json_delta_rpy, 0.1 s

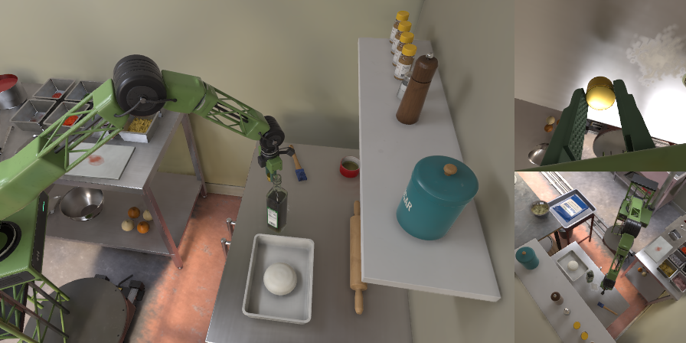R 1026 36 77, 2 0 -100, 12 -99 0, 31. Camera 743 -812 1141, 17 63 -75, 95 -30 -4

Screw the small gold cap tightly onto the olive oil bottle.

{"arm": {"position": {"x": -2.0, "y": -5.6, "z": 22.4}, "rotation": {"roll": -0.4, "pitch": -0.8, "yaw": 3.8}, "grip": 0.00}}
